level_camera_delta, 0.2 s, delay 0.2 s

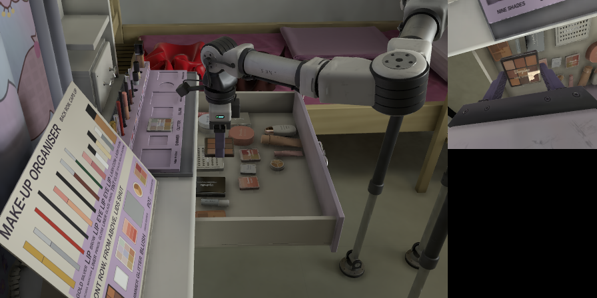R -1 614 887, 0 100 0, -2 0 100, 69. Base. Camera 804, 1 58 81, 100 -2 0

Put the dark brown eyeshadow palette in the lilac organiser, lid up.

R390494503500498500495 B500500500
